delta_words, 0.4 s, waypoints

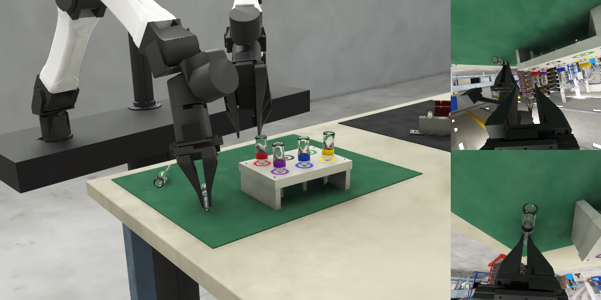R -47 343 820, 13 90 -41, 99 -11 6, 8. L 29 262 939, -6 45 -89, 99 -7 -10, 34. Camera 359, -1 30 95, 100 5 0

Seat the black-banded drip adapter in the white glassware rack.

R right 0 tipaway 0 close 8 L right 0
